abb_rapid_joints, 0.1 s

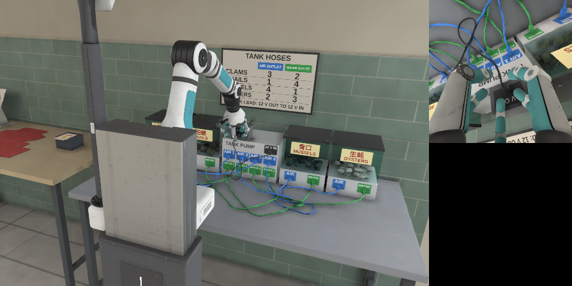R joints 4 11 109 3 36 -17, 642 -36 250, 42 0 -91, 89 18 41, 54, tips 0 -35 147, 32 -11 147, 20 28 147, -20 28 147, -32 -10 147. Torso joints 619. Base. Camera -838 -469 751, 88 32 -34, 35 -94 2
MoveAbsJ [4.4,11.1,108.6,3.1,35.5,-16.7], vmax, fine, tool0;
g_MoveTo 53.8;
Set_thumb [0.0,-35.5,147.0];
Set_index [32.3,-10.7,146.7];
Set_middle [20.3,27.8,146.8];
Set_ring [-20.2,28.4,146.7];
Set_little [-32.3,-10.4,146.9];
Set_torso [619.4];
Set_base [0.0,0.0,0.0];

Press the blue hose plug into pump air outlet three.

MoveAbsJ [4.1,10.9,104.6,1.8,44.9,-15.3], vmax, fine, tool0;
g_MoveTo 52.8;
Set_thumb [0.0,-34.7,147.2];
Set_index [32.2,-10.5,146.9];
Set_middle [20.0,27.6,147.0];
Set_ring [-20.2,27.3,146.7];
Set_little [-32.8,-10.5,147.0];
Set_base [0.2,0.0,0.0];
